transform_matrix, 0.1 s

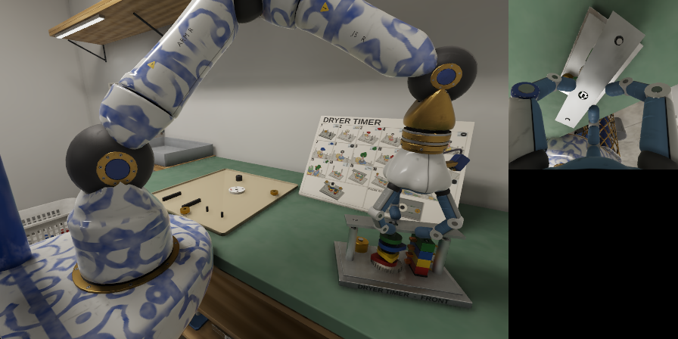R 351 -372 101, 9 3 -100, -93 -36 -9, 44, tips 0 -36 135, 23 14 132, -23 15 132. Base. Camera -96 -367 320, 79 55 -29, 57 -82 0
matrix: 0.359 -0.929 0.089 0.351 -0.933 -0.357 0.032 -0.372 0.002 -0.094 -0.996 0.101; gripper: 0.044; thumb: 0.000 -0.036 0.135; index: 0.023 0.014 0.132; middle: -0.023 0.015 0.132
base: 0.000 0.000 0.000

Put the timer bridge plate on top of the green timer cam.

matrix: 0.359 -0.929 0.089 0.351 -0.933 -0.358 0.032 -0.372 0.002 -0.095 -0.996 0.097; gripper: 0.029; thumb: 0.000 -0.029 0.133; index: 0.021 0.011 0.131; middle: -0.021 0.012 0.131
